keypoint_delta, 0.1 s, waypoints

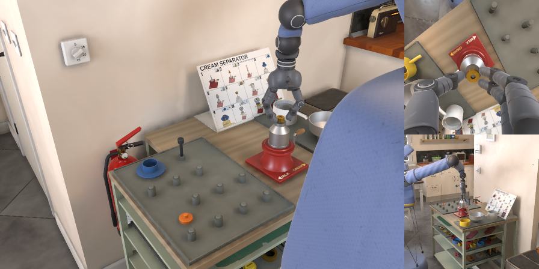R 262 630 1191, 0 100 0, -100 0 2, 30, tips 0 -27 176, 15 25 178, -15 25 178. Base. Camera 849, -1 51 86, 100 3 0

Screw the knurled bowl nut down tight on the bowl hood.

R500500501495500533505500471t500500500i500500500m500500500 B500500500
